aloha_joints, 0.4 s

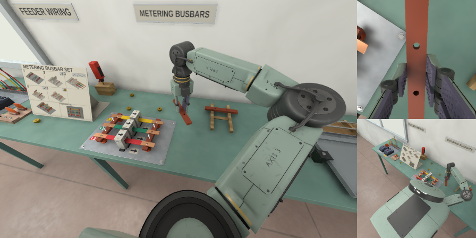R joints 44 111 -79 104 -67 95 30, 682 97 123, 1 0 -100, 55 -84 1, 24. Torso joints 619. Base. Head 12 45. Camera 235 17 501, 69 15 -71, 21 -98 0
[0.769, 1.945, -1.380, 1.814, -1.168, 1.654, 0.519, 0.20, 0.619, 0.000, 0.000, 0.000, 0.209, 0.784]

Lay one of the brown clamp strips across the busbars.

[0.608, 1.942, -1.314, 1.978, -1.129, 1.643, 1.279, 0.10, 0.619, 0.000, 0.000, 0.000, 0.209, 0.784]
